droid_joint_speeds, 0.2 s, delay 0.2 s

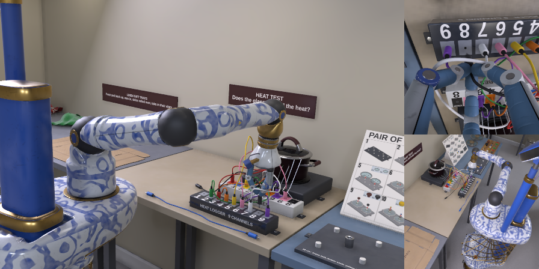R joints 104 76 89 89 -69 87 -64, 337 -419 111, 8 10 -99, 66 74 13, 2, tips 0 -10 145, 8 4 146, -7 4 147. Torso joints 562. Base. Camera -832 -868 590, 84 48 -24, 50 -87 4

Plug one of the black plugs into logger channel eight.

[0.00, 0.00, 0.00, 0.00, 0.00, 0.00, 0.00, 1.00, 0.000, 0.000, 0.000, 0.000, 0.000, 0.000, 0.000, 0.000, 0.000, 0.000, 0.000, 0.000, 0.00]
